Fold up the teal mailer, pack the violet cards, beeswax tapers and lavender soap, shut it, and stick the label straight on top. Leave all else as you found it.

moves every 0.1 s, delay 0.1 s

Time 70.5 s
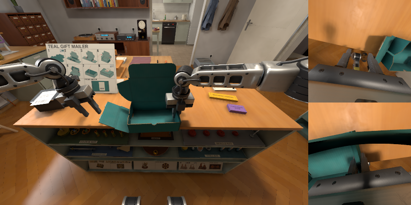C542 R528600333501600501600499505009e589530299 L433591328522598501597478508050e381530267 E500542

L518505503501501501500
L519491502500500504500
L518482502500500506500
L521478502499500509500
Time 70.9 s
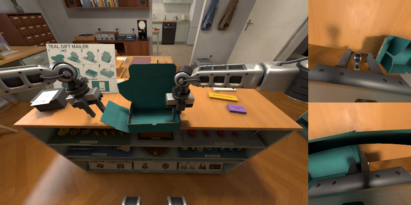C542 R528600333501600501600499505009e589530299 L440592329518598501598482506049e384530273 E500542

L523475502499500510500
L526476502499500511500
L528479502499500510500
L532485502500500506500e527484522
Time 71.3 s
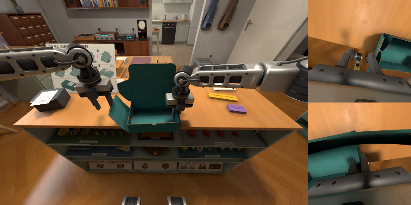C542 R528600333501600501600499505009e589530299 L450581330503600500600497505050e392523282 E500542

L535492503
L535498503
L533503503
L529511502
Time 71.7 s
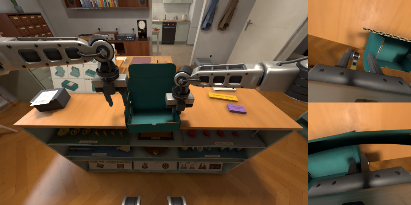C542 R528600333501600501600499505009e589530299 L465578330500600500600500505050e403518291 E500542

L523517502
L516522501
L510525501
L505527501
